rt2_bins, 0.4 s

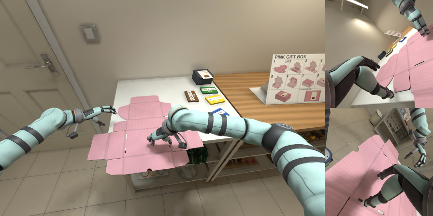R 448 -58 896, 15 -19 -97, 20 97 -16, 68, tips 13 -1 105, 17 79 107, 4 80 105. L 597 183 929, 26 -46 -85, -42 74 -53, 68, tips 13 0 105, 18 -80 106, 3 -82 105. Base. Head -8 38. Camera 127 -11 1411, 72 -11 -68, -14 -99 1

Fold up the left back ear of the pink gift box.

0 114 154 115 123 130 158 55 128 131 128 128 126 129 128 127 128 140 119 105 94 108 112 107 128 120 128 128 133 128 128 131 128 128 128 128 128 128
